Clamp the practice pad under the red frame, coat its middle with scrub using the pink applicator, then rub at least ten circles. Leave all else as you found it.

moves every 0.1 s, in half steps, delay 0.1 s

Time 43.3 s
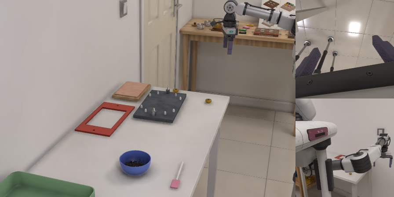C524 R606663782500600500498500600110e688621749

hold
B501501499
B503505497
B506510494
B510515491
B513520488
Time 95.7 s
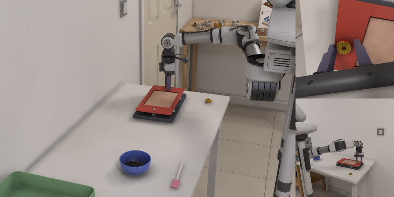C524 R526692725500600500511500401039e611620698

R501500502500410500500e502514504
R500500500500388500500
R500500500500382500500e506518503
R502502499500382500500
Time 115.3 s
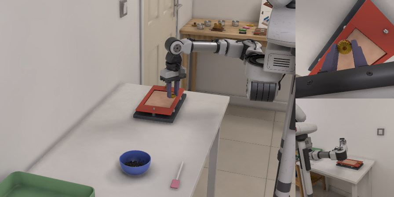C524 R528683676500600500424500435028e616637700

R445500461500396500500e432506500
R449498464500402500500e436512498
R457498471500418500500e449508498
R467500477500438500500e460506496
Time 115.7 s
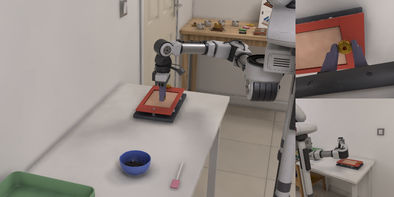C524 R517683668500600500486500401028e601638701

R478500484498456501500e473502496
R485500488498470501500
R493498495500486500500
hold
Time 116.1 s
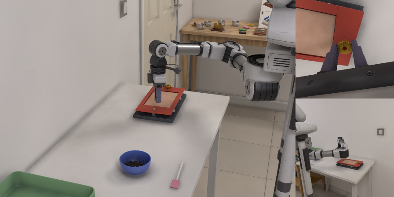C524 R512683665500600500516500401028e595639700

hold
R500500500500500500500
R497504499
R487518498
R479530495
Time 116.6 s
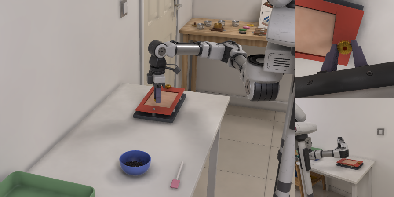C524 R512684665500600500516500401028e594639700

R481532494
R487524498
R495520498
R498516501500508500500
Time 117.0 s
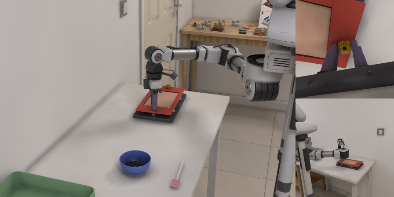C524 R508690664500600500516500401028e591642699

R500510500500548500500e503500501
R501506502501592502500e503494501
R501506502500616500500
R501506502500620500500
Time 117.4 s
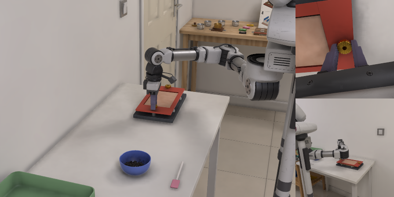C524 R508691664500600500473500404028e591642699

R501506502500622500500
R500506500500622500500
R500506500500622500500
R500506500500622500500
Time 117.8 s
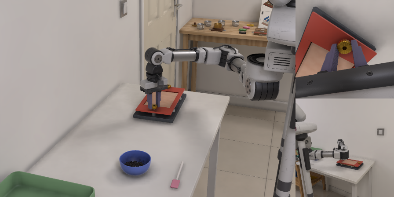C524 R508691664500600500409500458028e591644699

R500506500500622500500
R500506500501622502500
R500506500501622502500
R500504500499622503500
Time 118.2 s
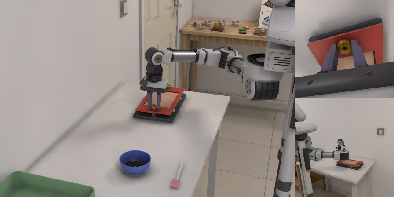C524 R509691664500600500409500542028e591646699

R499504498498622501500
R499504498500622500500
R499504498500620500500
R497504499500620500500
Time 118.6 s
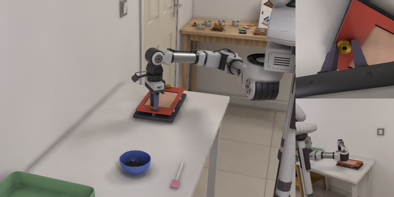C524 R509691664500600500474500597028e591648699

R497504499501622502500
R497504499501622502500
R498504501501622502500
R498504501500622500500
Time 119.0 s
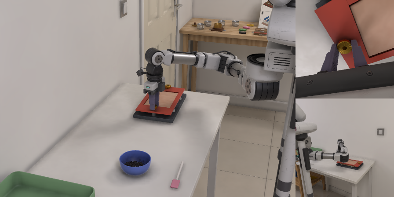C524 R509691664500600500556500583028e590651699

R498504501500622500500
R498504501501622502500
R498504501501622502500
R498504501501622502500
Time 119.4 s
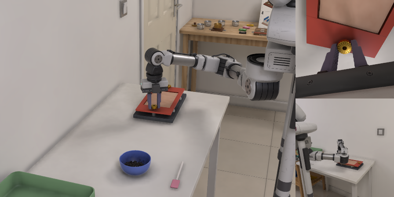C524 R508691664500600500600500510028e589654698

R498504501501622502500
R498504501501614502500e518406513
R498504501499574503500e529282507
hold
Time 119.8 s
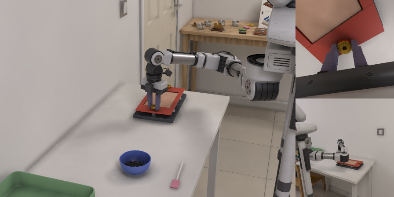C524 R508691664500600500577500436028e589651699

hold
R499502503502502499500
hold
R501502502502500499510
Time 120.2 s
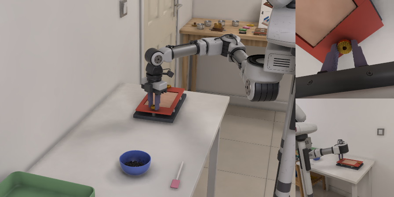C524 R508692664500600500572500431028e592630698

hold
hold
hold
R500502500500492500500
R500500500500452500500
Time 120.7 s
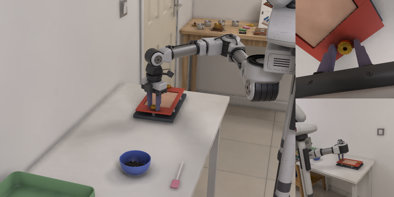C524 R508692664500600500572500431038e592630699

R500500500500408500500
R500500500500384500500e501512502
R500500500500380500500
R501500502500380500500
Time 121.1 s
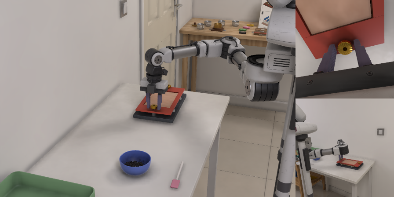C524 R508692664500600500598500478038e592633699

R500500500500380500500e498512501
R500500500502380499500
R500500500502380499500e498510501
R500502500499378498500
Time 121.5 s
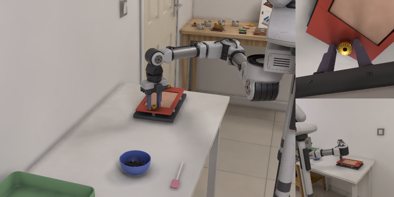C524 R508692664500600500580500560038e592635699

R500500500500378500500e497506499
R500500500500380500500
R500500500500380500500e500504500
R500500500500380500500
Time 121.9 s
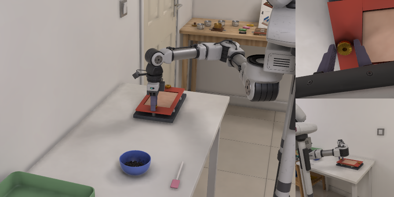C524 R508692664500600500505500600038e592638699

R500500500502380499500
R500500500502380499500e501508502
R500500500500378500500
R500500500500378500500e503504501
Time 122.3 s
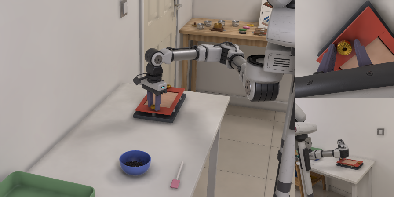C524 R508692664500600500427500568038e591640699

R500502500500380500500
R500500500502380499500e495504498
R500500500500380500500
R500500500500380500500e500502500
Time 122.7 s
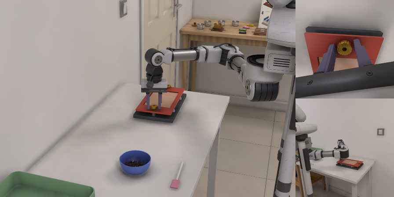C524 R508692664500600500401500488038e591641699

R500500500500380500500
R500500500500378500500e503502501
R500500500500378500500
R500500500500380500500e500504500
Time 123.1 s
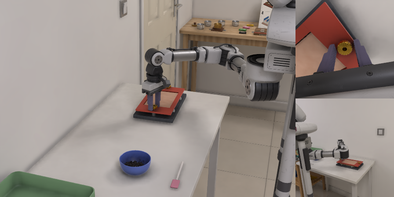C524 R508692664500600500446500416038e591642699

R500500500500388500462
R500500500500428500500
R500500500500472500500
hold
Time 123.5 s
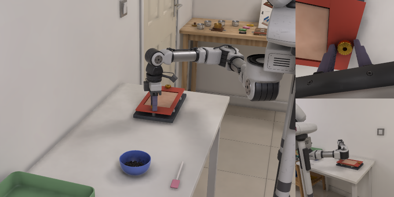C524 R508692664500600500516500401038e591644699

hold
hold
R500500500500508500500
R500500500500548500500e498494501
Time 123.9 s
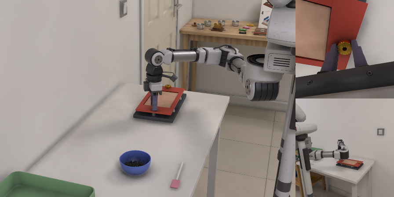C524 R508692664500600500518500402028e591644699

R500500500500592500500
R500500500500616500500
R500500500500620500500
R500500500500620500500
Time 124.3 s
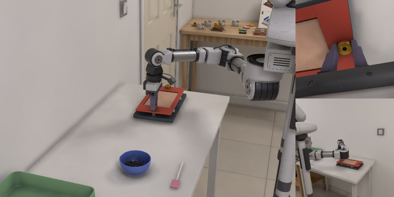C524 R508692664500600500464500407028e591643699

R500500500500620500500
R500500500500622500500
R500500500500622500500
R500500500500620500500
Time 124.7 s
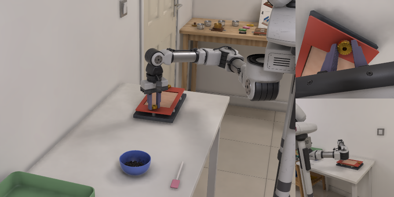C524 R508692664500600500406500467028e591645699

R500500500500620500500
R500500500500622500500
R500500500500622500500
R497500499501620502500
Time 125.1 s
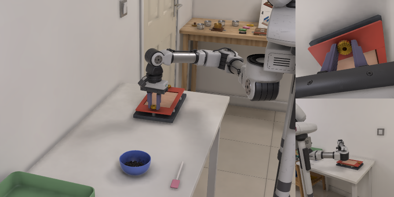C524 R509692664500600500414500551028e591647699

R497500499501620502500
R498500501501620502500
R498500501501622502500
R498500501501622502500
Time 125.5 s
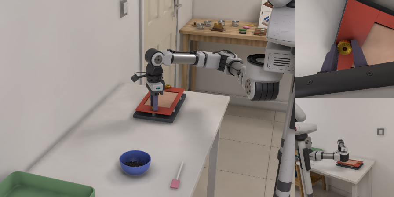C524 R509692664500600500484500599028e590650699

R498500501501620502500
R498500501501620502500
R498500501501622502500
R498500501501622502500
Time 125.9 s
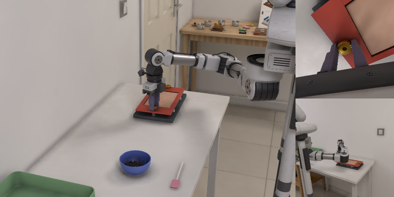C524 R509692664500600500565500576028e590653699

R498500501500620500500
R498500501500620500500
R498500501501620502500
R498500501501622502500
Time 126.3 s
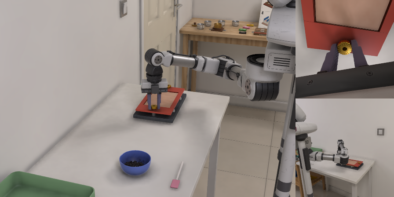C524 R508692664500600500600500499028e589657698

R498500501501614502500
R499500503501572502500e519398515
R499500503501528502500
hold
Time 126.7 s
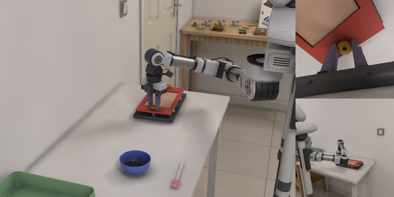C524 R508692664500600500574500432028e590653698

hold
R501500502
hold
hold
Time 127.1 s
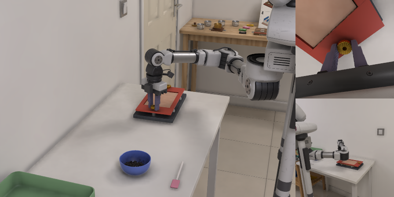C524 R508692664499600500572500430028e591646699

R501500502502500499510
hold
hold
hold
R500500500500490500500
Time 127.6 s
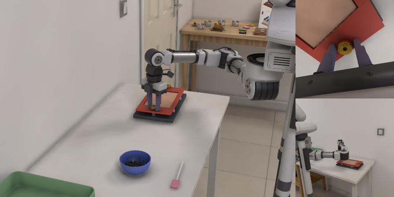C524 R508692664500600500571500430038e591646699

R500500500500450500500
R500500500500408500500e503500501
R500500500500384500500
R500500500500380500500e503498501
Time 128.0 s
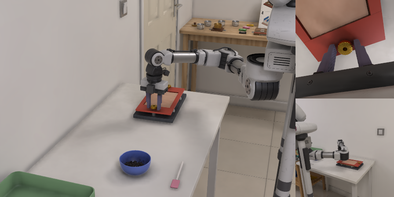C524 R508692664500600500595500468038e591646699

R500500500500378500500
R500500500502378499500e497498499
R500500500502378499500
R500500500499380498500e497496499
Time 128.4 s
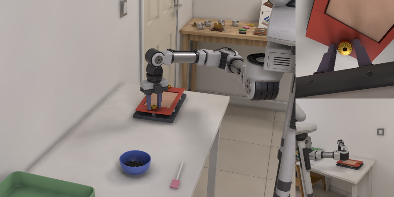C524 R508692664499600500585500552038e591646699

R500500500499380498500
R500500500500378500500
R500500500500378500500e497498499
R500500500500380500500
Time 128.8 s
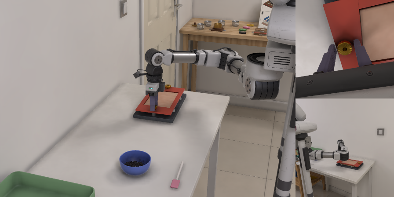C524 R508692664500600500514500599038e591647699

R500500500500380500500e497496499
R500500500500378500500
R500500500502378499500e497496499
R500500500502378499500
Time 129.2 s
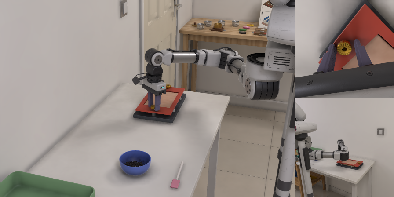C524 R508692664500600500433500575038e591646699

R500500500500380500500
R500500500500380500500e500500500
R500500500500378500500
R500500500500378500500e500498500
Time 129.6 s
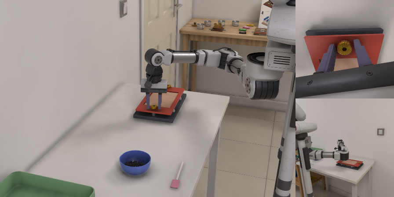C524 R508692664500600500400500497038e591647699

R500500500500380500500
R500500500500380500500e500498500
R500500500500378500500
R500500500500378500500e497496499
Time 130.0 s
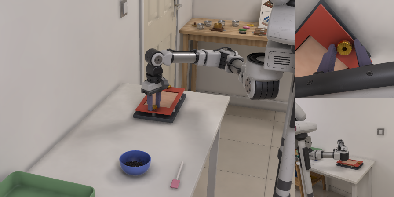C524 R508692664500600500438500421038e591647699

R500500500500380500500
R500500500500388500462e497496499
R500500500500426500500
hold
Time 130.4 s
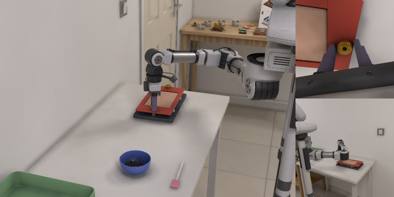C524 R508692664500600500515500401038e591646699

hold
R500500500500508500500
R500500500500548500500
R500500500500594500500e497498499
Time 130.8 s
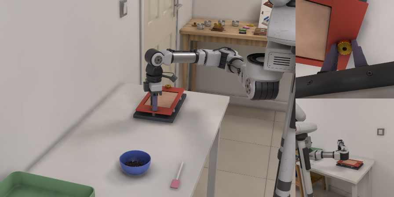C524 R508692664500600500516500401028e591646699

R500500500500618500500
R500500500500620500500e500498500
R500500500500620500500
R500500500501622502500e500498500
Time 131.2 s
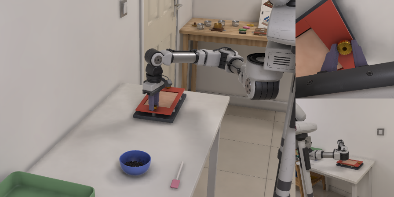C524 R508692664500600500438500421028e591646699

R500500500501622502500
R500500500500620500500e497498499
R499500498498620501500
R499500498499622503500e505498502
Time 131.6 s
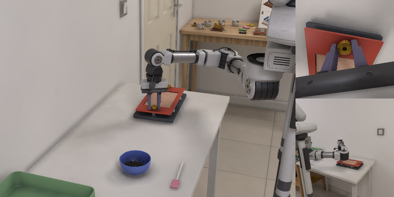C524 R508692664500600500400500497028e591646699

R499500498501622502500
R499500498500622500500e497498499
R497500499499622503500
R497500499499622503500e503498501
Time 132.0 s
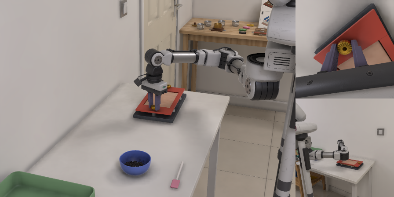C524 R509692664500600500434500575028e591646699

R497500499501620502500
R497500499500620500500
R497500499501622502500e497500499
R498500501501622502500
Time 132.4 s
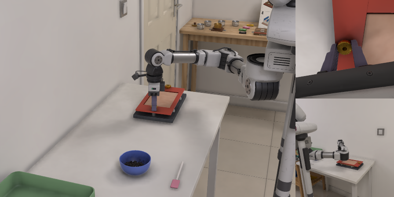C524 R509692664500600500515500599028e591647699

R498500501501622502500e500496500
R498500501501622502500
R498500501501622502500e500498500
R498500501501620502500
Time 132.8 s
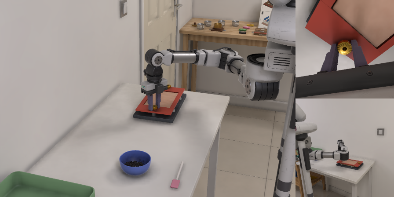C524 R509692664500600500586500551028e591647699

R498500501501620502500e500496500
R498500501501622502500
R499500503501622502500e503500501
R499500503501614502500
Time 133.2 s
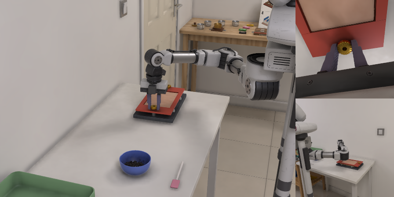C524 R508692664500600500594500467028e590646699

R499500503501574502500
hold
hold
R501500502501500502500
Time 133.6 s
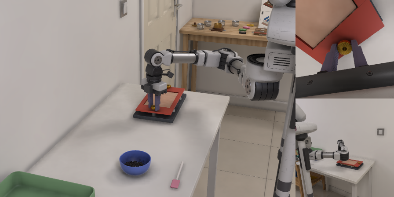C524 R508692664500600500572500430028e590647699

hold
R501500502501500502510
hold
hold
hold
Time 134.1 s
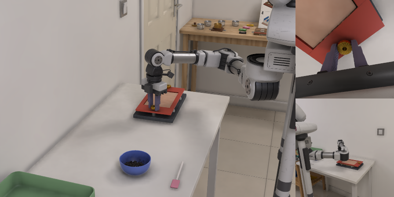C524 R508692664500600500571500430034e591647699

R500500500500490500500
R500500500500452500500e500494500
R500500500500410500500
R500500500502388499500e497494499
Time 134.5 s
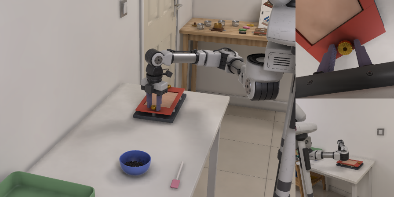C524 R508692664500600500585500448038e591647699

R500500500502384499500
R500500500500382500500
R500500500500382500500e497498499
R500500500500382500500
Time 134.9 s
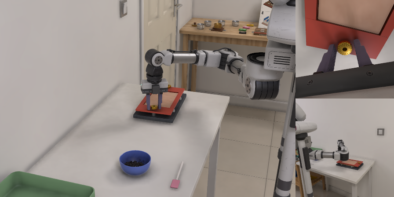C524 R508692664500600500596500529038e591647699

R500500500500384500500e497496499
R500500500499384498500
R500500500502382499500e497498499
R500500500500382500500
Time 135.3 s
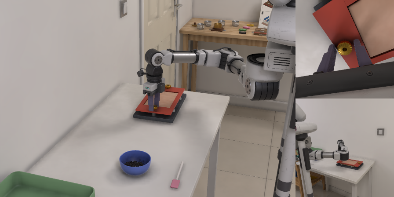C524 R508692664500600500542500591038e591647699

R500500500500384500500e500496500
R500500500500384500500
R500500500502382499500e497496499
R500500500502382499500
